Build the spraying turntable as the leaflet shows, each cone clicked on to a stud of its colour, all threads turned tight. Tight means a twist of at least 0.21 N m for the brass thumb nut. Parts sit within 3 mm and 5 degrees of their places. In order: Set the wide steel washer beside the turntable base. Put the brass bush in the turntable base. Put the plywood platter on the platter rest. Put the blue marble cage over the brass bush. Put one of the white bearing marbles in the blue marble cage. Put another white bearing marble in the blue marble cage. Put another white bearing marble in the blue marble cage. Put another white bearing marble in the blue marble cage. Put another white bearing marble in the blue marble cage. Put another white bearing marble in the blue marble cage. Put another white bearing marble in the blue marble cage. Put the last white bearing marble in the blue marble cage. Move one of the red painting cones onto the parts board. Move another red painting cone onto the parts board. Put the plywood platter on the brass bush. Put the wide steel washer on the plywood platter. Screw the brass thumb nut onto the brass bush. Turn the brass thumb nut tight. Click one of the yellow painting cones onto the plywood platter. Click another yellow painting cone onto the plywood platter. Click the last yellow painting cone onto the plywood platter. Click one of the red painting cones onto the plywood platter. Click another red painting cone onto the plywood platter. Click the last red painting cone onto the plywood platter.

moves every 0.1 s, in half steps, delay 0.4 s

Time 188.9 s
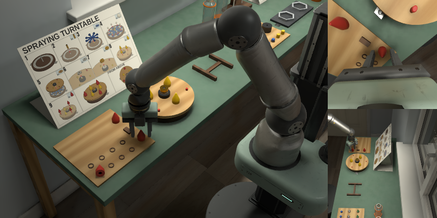C544 R482738469500600500600500502043e544617443

R500500500500500500460
R500500500500500500473
hold
hold
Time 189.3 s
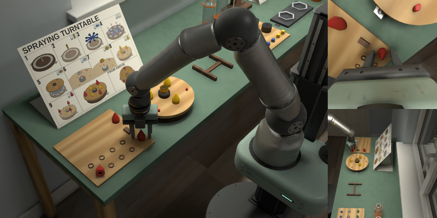C544 R482739469500600500600500502041e542618443

hold
R503472506
R507442513
R515420527
R523412542
R536426560
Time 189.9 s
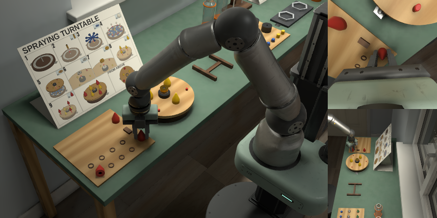C544 R483739469500600500600500502026e542618443

R542454576
R545484584
R542508579
R527526551
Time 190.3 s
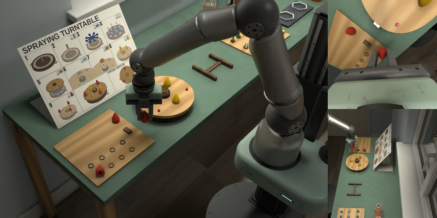C544 R488719478500600500600500502026e556610448

R512530521
R503520506
hold
hold
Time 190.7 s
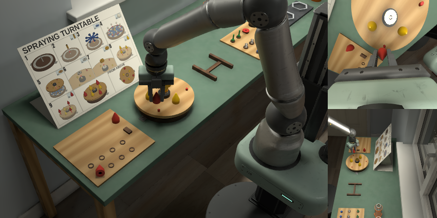C544 R496719494500600500600500502026e559609453

R500500500
hold
hold
hold
R502516487
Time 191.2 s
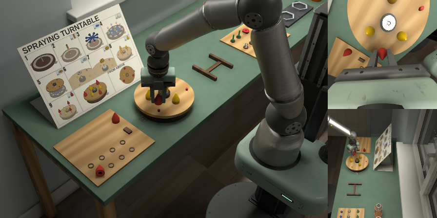C544 R497722495500600500600500502026e556610454

R503530480
R502532484
R502524496
R500514500
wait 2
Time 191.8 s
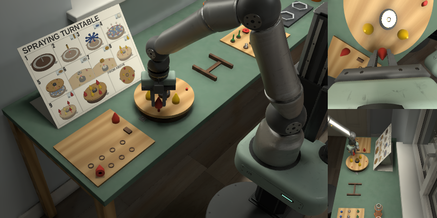C544 R497726493500600500600500502026e555610453

hold
R499512501
R497524500
R499526499
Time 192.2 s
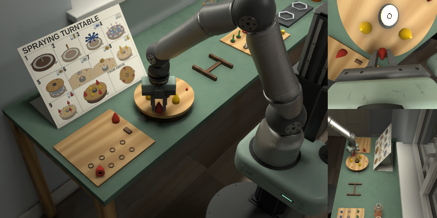C544 R497729492500600500600500502026e553611453

R500528500
R503530500
R504530499
R504528499
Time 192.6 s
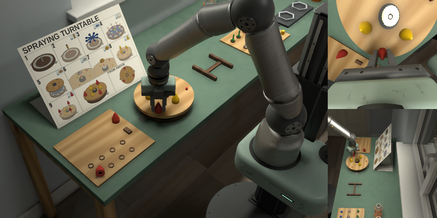C544 R497730492500600500600500502026e552612453

hold
R503518497
R503510497
R503504500
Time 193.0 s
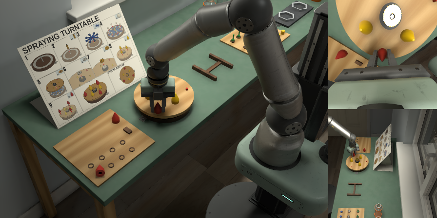C544 R496731493500600500600500502026e551612453

R503500500
hold
hold
R500500500
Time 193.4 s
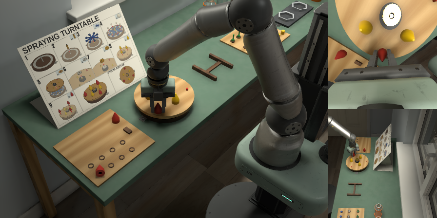C544 R496731492500600500600500502026e551612453

hold
hold
hold
R500498500
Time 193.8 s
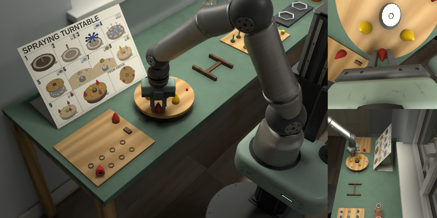C544 R497731492500600500600500502026e551612453

hold
R500498500500500500512
hold
hold
hold
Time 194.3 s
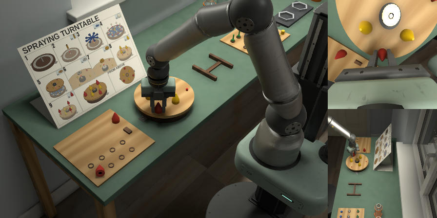C544 R497731492500600500600500502026e551612453

hold
hold
R500466500
R494432500500500500506
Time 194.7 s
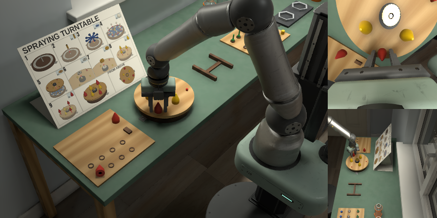C544 R497731492500600500600500502038e552612453

R469418499
R436426500
R405456499
R385490499
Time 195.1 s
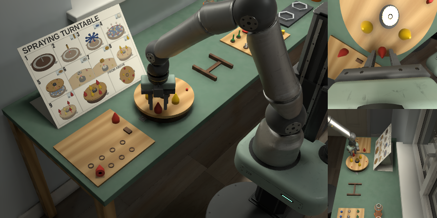C544 R496725492500600500600500502038e554611453

R381518498
R394532499
R425538500
R458536499
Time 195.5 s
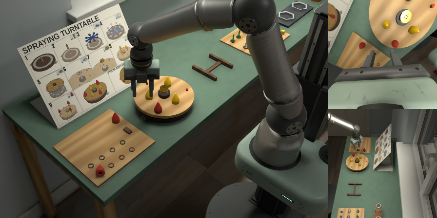C544 R480713492500600500600500502044e552611452

R482522501
R496510501
hold
hold
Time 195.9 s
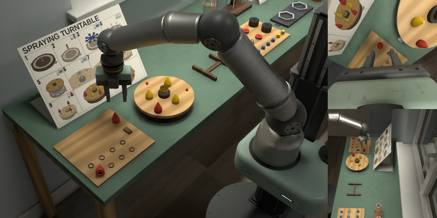C544 R460720492500600500600500502044e532624451

hold
R499526490
R499552482
R499566484501500499500
R500564494
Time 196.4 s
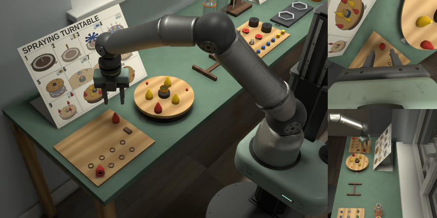C544 R459721492500600500600500502044e531625451

R500554500
R500538500
R500520500
hold
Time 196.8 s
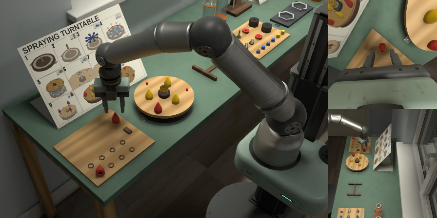C544 R459730489500600500600500502044e528628450

hold
R500500500500500500460
R500500500500500500460
R500500500500500500471
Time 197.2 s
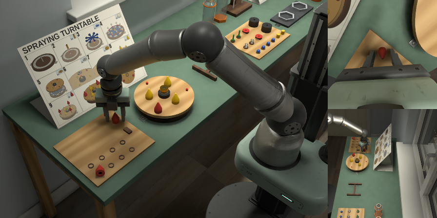C544 R459739489500600500600500502044e524631450

hold
hold
hold
R505472509
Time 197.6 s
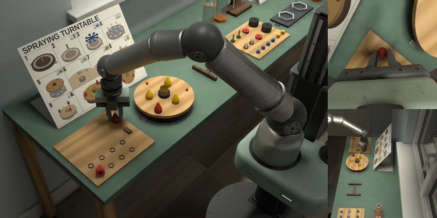C544 R459739489500600500600500502026e524631450

R514440520
R526418539
R536414557
R547428575
R555452586
R560476595
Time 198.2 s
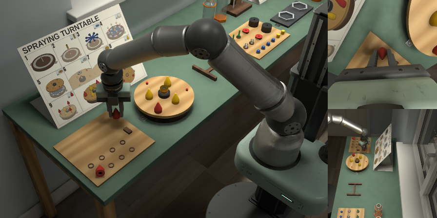C544 R461730492500600500600500502026e530626452

R563494597
R562506596
R556512587
R537524556
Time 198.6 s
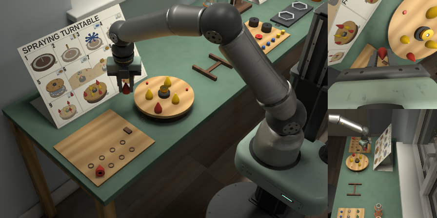C544 R470717507500600500600500502026e536621457

R516532526
R504522507
hold
hold
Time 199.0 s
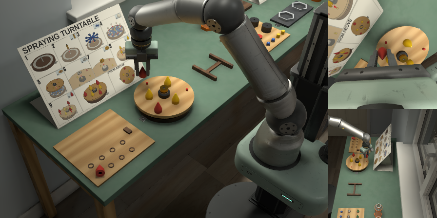C544 R484718528500600500600500502026e538620466

hold
hold
R499516490
R498530483
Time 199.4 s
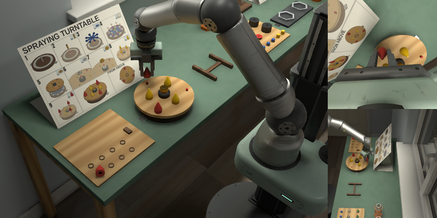C544 R486722531500600500600500502026e537622469

R499532487
R502526496
R500514500
hold
hold
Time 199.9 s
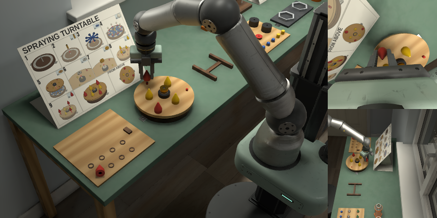C544 R486725529500600500600500502026e536622468

R500514500
R500526500
R501526499
R500530497
